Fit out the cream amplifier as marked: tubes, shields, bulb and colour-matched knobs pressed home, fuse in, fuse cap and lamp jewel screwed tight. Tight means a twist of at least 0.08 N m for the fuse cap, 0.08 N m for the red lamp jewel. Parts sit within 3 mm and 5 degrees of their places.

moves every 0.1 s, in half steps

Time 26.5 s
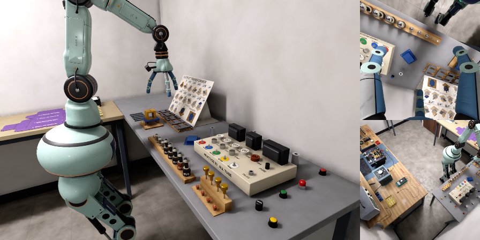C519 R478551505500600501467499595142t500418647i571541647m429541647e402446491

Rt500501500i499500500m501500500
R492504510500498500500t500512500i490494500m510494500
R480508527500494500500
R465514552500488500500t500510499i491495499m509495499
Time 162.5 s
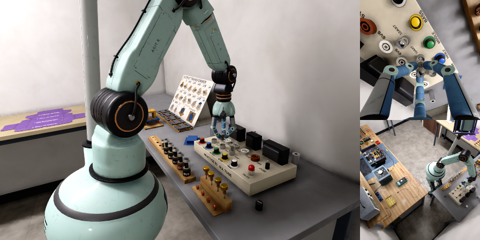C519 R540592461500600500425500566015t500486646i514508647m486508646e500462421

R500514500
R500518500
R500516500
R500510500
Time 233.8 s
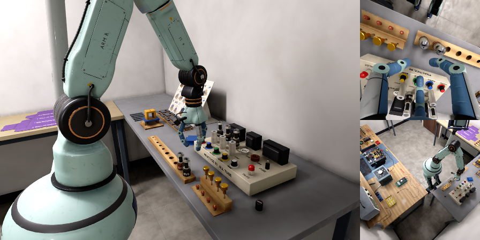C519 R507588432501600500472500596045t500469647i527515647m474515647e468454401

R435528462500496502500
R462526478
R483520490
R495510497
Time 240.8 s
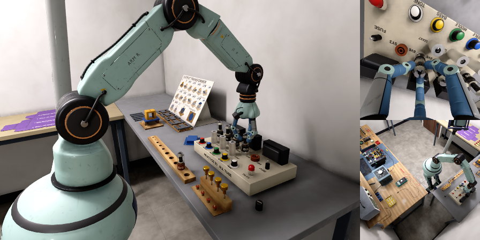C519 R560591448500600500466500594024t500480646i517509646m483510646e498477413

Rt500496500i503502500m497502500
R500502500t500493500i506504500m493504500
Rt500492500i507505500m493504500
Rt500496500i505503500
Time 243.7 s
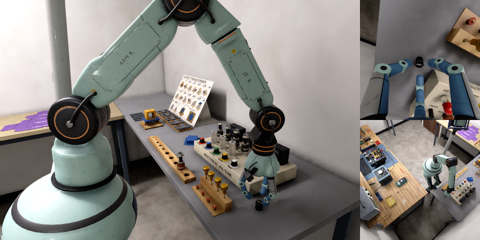C519 R554610385500600500467500594039t500473647i524514647m477514646e504475386

R501512498t500505500i496498500m504498500
R503524497
R504528499t500505500i496498500m504498500
R502522500t500505500i496497500m504498500
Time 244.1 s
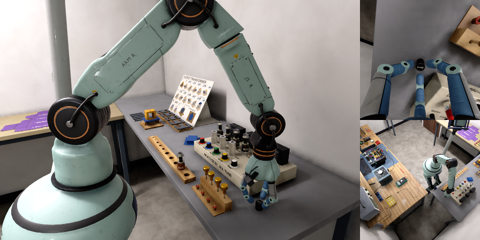C519 R555614384500600500467500594030t500477647i520512647m480512646e506478386

R500512500t500505500i496497500m504498500
R500504500t500505500i496497500m504497500
Rt500505500i495498500m504497500
Rt500505500i495498500m504497500
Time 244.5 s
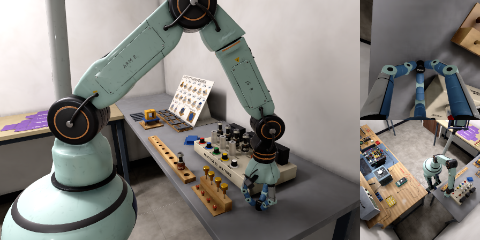C519 R555616384500600500467500594020t500483647i516509647m484509647e507479386

Rt500503498i496498498m504498498
Rt500508495i489493493m512494493
Rt500514492i482489488m519490488
Rt500516492i481488488m520489488
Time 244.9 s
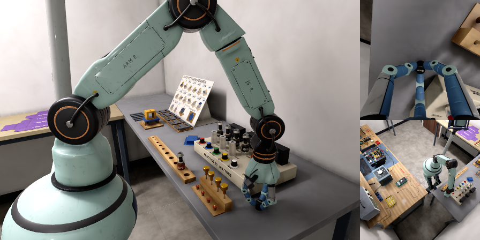C519 R555616384500600500467500594016t500485646i514508646m486508646e507479386

R500496500i482489489
R500478502500498500500
R504456507500492500500
R513436530500472500500
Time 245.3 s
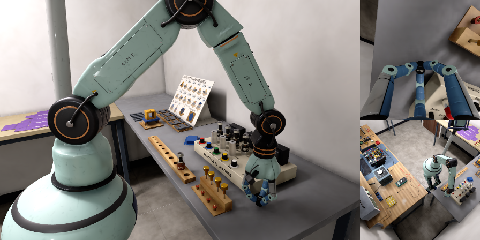C519 R555611385500600500465500594016t500485646i514508646m486509646e505476386

R525430554500448500500
R535436570500430500500
R541450577500424502500
R541460578500422502500
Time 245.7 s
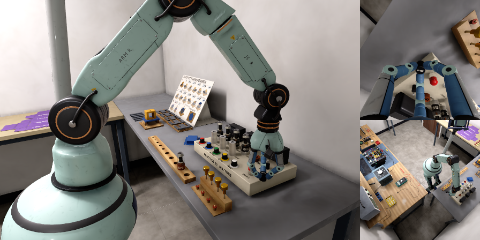C519 R562597399500600500426500567016t500485646i514508646m486509646e501473392

R541468578500420500500
R538474573500426500500
R534478566500434500500
R523492546502454500500
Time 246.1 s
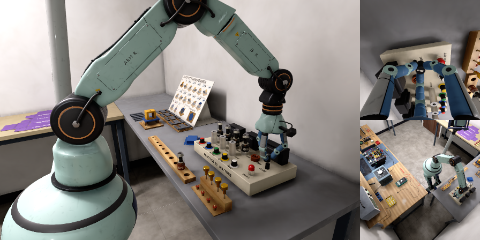C519 R570591415500600499402500518016t500485646i514508646m486509646e502476399

R512506526502476500500
R507508511500490500500
hold
R500500500502500500500
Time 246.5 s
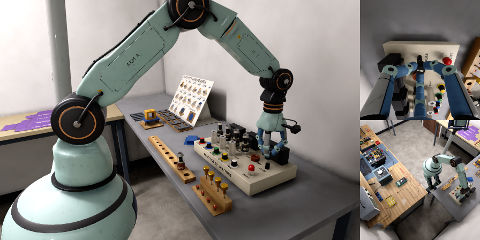C519 R572592419500600499400500506016t500485646i514508646m486509646e504478400

hold
Ri481490489m518488488
hold
R502502500502500500500
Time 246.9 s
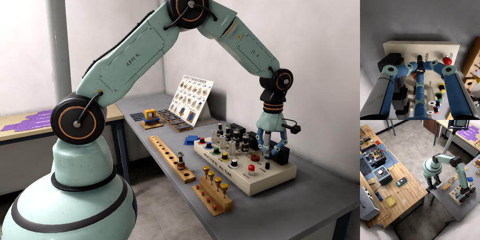C519 R572592419500600500400500506016t500485646i514508646m485508646e504478400

R502506500504500499500
R501506498504500499500
R501508498504500499500
R502518500
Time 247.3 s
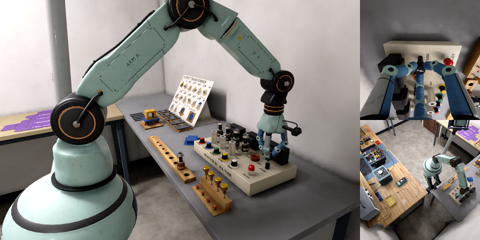C519 R573593418501600503400500506016t500485646i514508646m485508646e504478399

R500526500
R500522502
R500512502
R500508500
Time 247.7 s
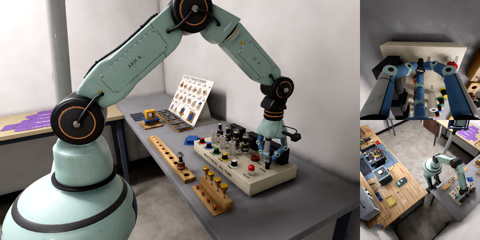C519 R573598419501600503400500506016t500485646i514508646m485508646e506480400

R500506498i483489489m519489488
hold
hold
R500502500
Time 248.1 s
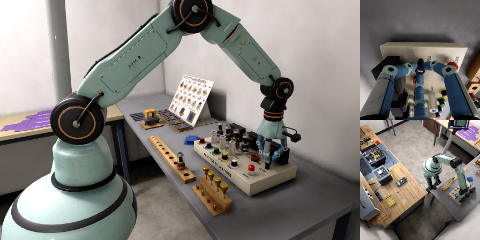C519 R573598418501600503400501506016t500485646i513508645m485508646e506481400

hold
hold
R498502500
hold
hold
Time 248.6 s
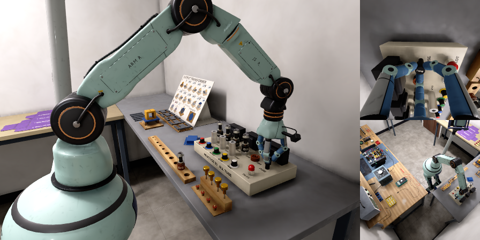C519 R573598419501600503400501506016t500485646i513508645m485508646e506481400

R498502499
hold
R500502498
hold
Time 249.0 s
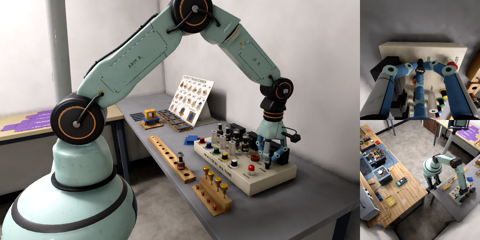C519 R573598418501600503400500506016t500485646i514508645m485508646e506481400

R502498500
Ri484489490m520490488
hold
R500500502
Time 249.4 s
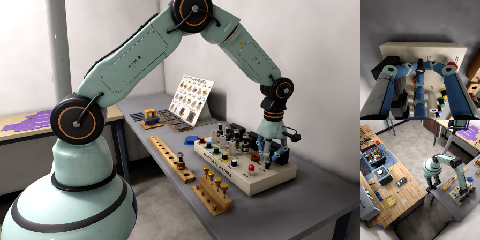C519 R573598418501600503400500506016t500485646i514508645m486508646e506481400

R500502502
R500504500
hold
hold
hold
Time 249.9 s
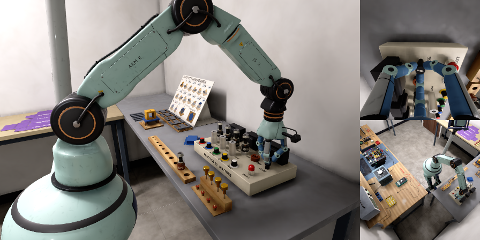C519 R573598418501600503400500506016t500485646i514507645m486509646e506481400

R500502500
hold
R500502500
R500502500500504500500
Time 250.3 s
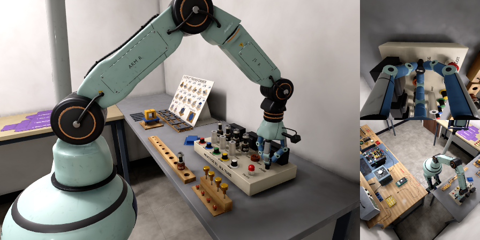C519 R573599418501600503400500506016t500485646i514508646m486509646e506481400

R500502500500528500500
R500500500500556500500
R500500498500582500500i482490490m518487488
R500500500500598500500
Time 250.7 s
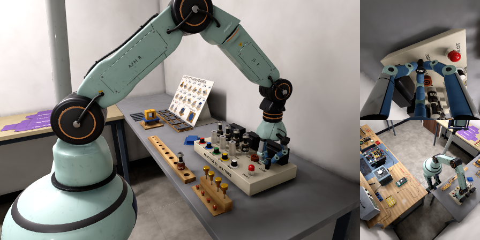C519 R573599418502600503414500551016t500485646i514508646m486509646e506481400

R500500500498606500500
R500500500498610500500
R500500500498608500500
R500500500500608502500
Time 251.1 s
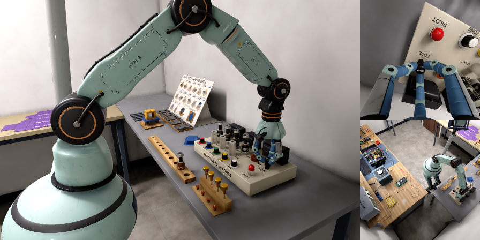C519 R572599418502600500478501598016t500485646i515508646m486509646e505481401

R500500500500608502500
R500500500500608500500
R500500502500610500500
R500500502502610501500
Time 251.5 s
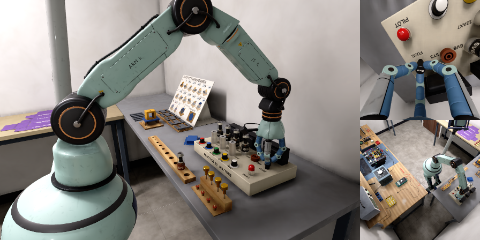C519 R572599418501600499556500583016t500485646i515507646m486508645e506481401

R500500502502610501500
R500498500502608500500
R500498502500610500500
R502500501500610500500
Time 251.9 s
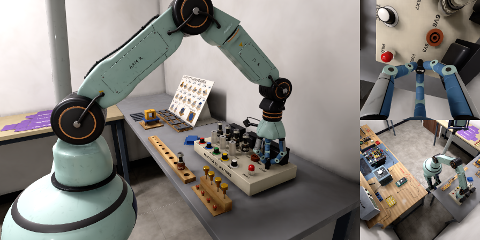C519 R572599419500600500599501516016t500485646i514507646m486508646e506481401

R502500501500610500500
R502498501500610498500
R502498501500608498500
R502498500501610498500
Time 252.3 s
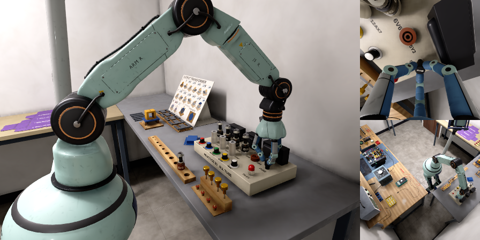C519 R572599419500600500580500440016t500485646i514507646m486508646e506482401

R502498500501610498500i482492490
R502498500500610500500
R502498500500608500500
R502498500500610500500
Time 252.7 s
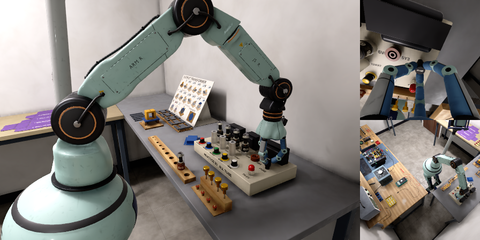C519 R572599419500600500510500401016t500485646i514508646m486508646e506482401

R502498500500608498500
R502498500500608498500
R502498500500610500500
R502498500500604500500
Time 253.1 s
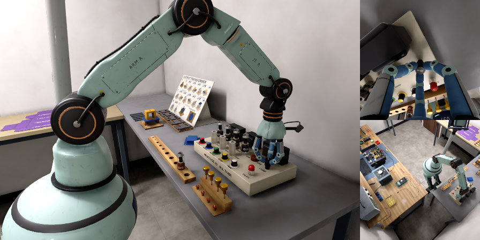C519 R573599419500600500436500424016t500485646i514508646m485508646e506482401

R502498500500586500500
R502498500500562500500i483489490
R502498500500532500500
R500498500500512498500
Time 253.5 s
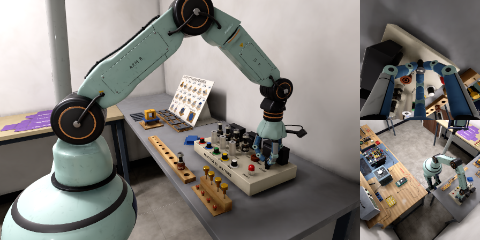C519 R573599419500600500411500453016t500486646i514508646m485508646e507482401

hold
hold
R500496498500470500500t500511494i486492492m514490492
R500494498500438502500t500504498i495497498m505497498
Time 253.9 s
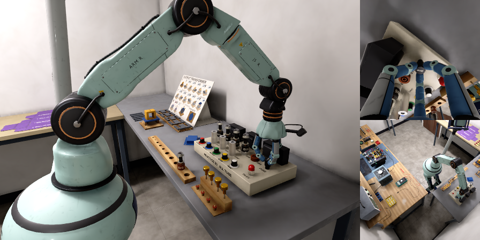C519 R573599419500600500419501441016t500485646i514508646m485508646e506481401

R500488500499414502500t500499500i501500500m500501500
R500484500500398500500t500497500i503501500m498502500
R498486500500390500500t500497500i504502500m498502499
R498496499500388500500t500497500
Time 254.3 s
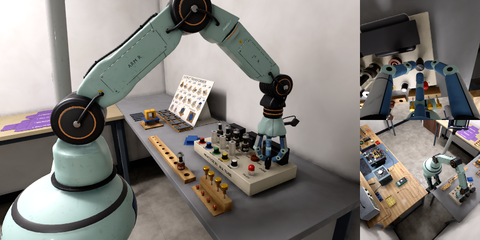C519 R572596419500600500482500402023t500481646i517510646m482510646e505480400

R500502500500388500500t500497500m499501500
R500500500500388502500
R500500500500388502500
R500500500500388500500t500499500
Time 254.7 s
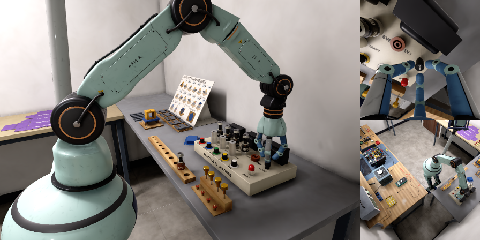C519 R573596419500600500561500421026t500479646i518511647m482511646e505480400

R500500500500388500500
R500500500500388500500
R500500500500388500500i501500500
R500500500500388500500
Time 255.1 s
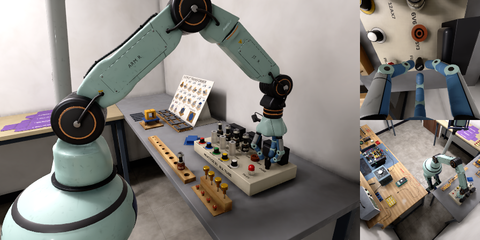C519 R573596419500600500600500493027t500478646i518511647m482511646e505480400

R500500500499388502500
R500500500499388502500
R500500500500386500500
R500500500500388500500
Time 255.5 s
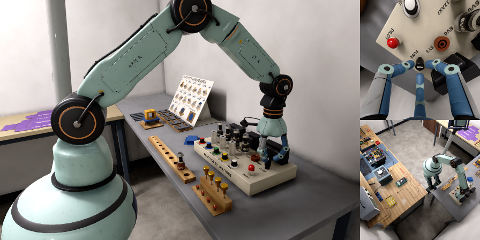C519 R573596419500600500572500570027t500478646i518511647m482511646e505480400

R500500500500390500500
R500500500500388500500
R500500500500386500500
R500500500500388502500
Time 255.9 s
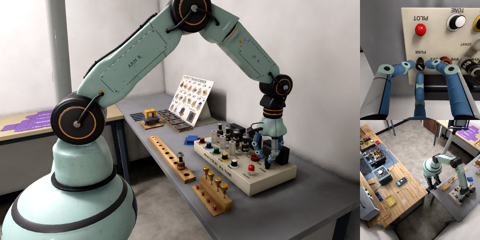C519 R572596419500600500497500600027t500478646i518511647m482510646e505480400

R500500500499388502500m499501501
R500500500500388500500
R500500500500388500500
R500502500500388500500
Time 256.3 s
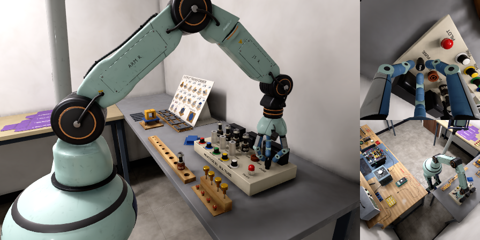C519 R572596418500600500423500564027t500478646i518511647m481511647e505480400

R500506500500388500500
R500510500500392500500
R500510500500412500500
R500506500500436500500
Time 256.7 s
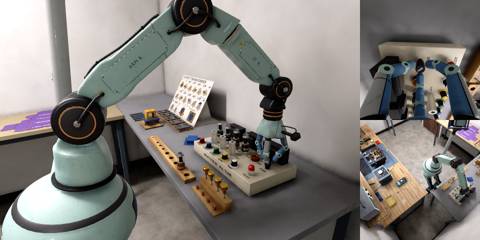C519 R572598419500600500400500498027t500478646i518511647m481511647e506481401

R500502500500466500500
hold
R500500500500498500500
hold
hold
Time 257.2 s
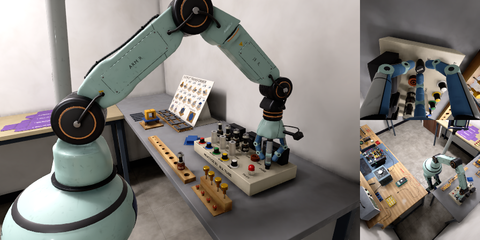C519 R572598419500600500401500488027t500478646i518511647m481511647e506481401

Rt500505500i496498500m505497500
hold
Rt500505500i496498500m505497499
Rt500505500i496497500m501499499
Rt500503498i495497497m506497497
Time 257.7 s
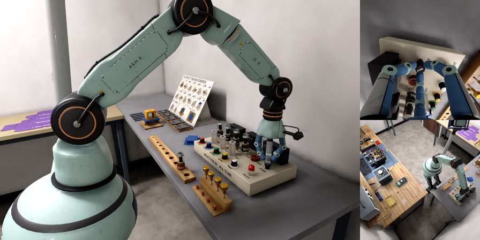C519 R573598419500600500401500488019t500484647i515509647m484509647e506481401

Rt500509495i488493493m514492493
Rt500511494i486492491m517491491
Rt500510495
Ri486493493m515491492
hold
R500500500500506500500
R500500500500530500500
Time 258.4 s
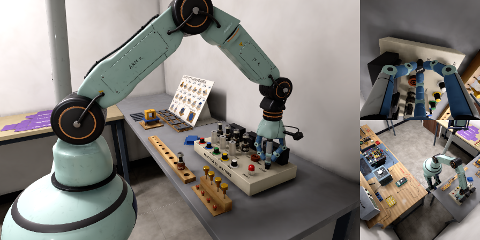C519 R572598419500600500400500490017t500484646i514508646m485508647e506481401

R500500500500558500500
R500500500500584500500
R500500500500602500500t500510495i485493492m516491491
R500500500500610500500t500512494i483492490m518490490
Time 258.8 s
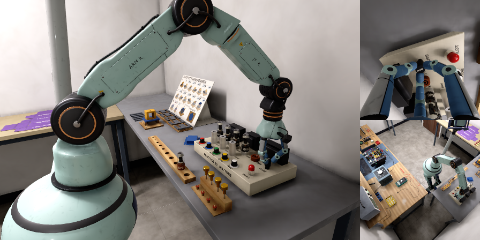C519 R572598419500600500412500547017t500484646i515508646m486508646e506481401

R500500500500610500500t500514493i481491488m519489488
R500500500500612500500i480491488m520488488
R500500500500614498500
R502500500500612500500
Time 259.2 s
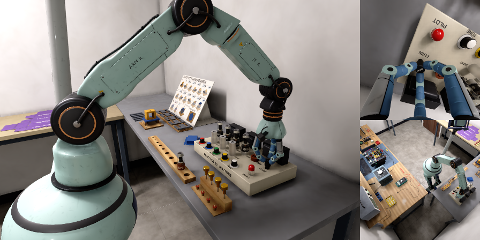C519 R572599418500600500475500597016t500485646i514507646m486508646e506481401

R502500501500612500500
R502500500500612500500
R502500500500612500500
R502500500500612500500
